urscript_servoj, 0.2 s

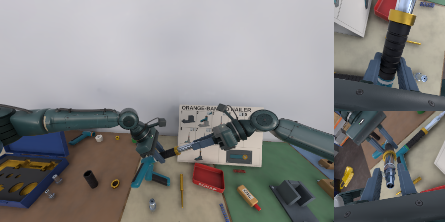R joints 75 58 -75 114 122 -51 162, 414 -71 224, 0 84 -54, 87 -26 -42, 29. L joints 95 44 -102 112 105 -52 -28, 415 53 145, 0 -52 -85, -100 0 0, 29. Torso joints 336. Base. Camera 120 8 529, 86 8 -50, 9 -100 0
servoj([1.3107, 1.0067, -1.3044, 1.9944, 2.1364, -0.8830, 2.8288]) # right
rq_move(188) # right
servoj([1.6576, 0.7667, -1.7726, 1.9615, 1.8287, -0.9134, -0.4893]) # left
rq_move(188) # left
set_torso([0.336])
set_base([0.000, 0.000, 0.0000])

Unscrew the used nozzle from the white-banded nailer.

rq_move(255) # right
servoj([1.6598, 0.7685, -1.7700, 1.9620, 1.8344, -0.9169, -0.4906]) # left
rq_move(254) # left
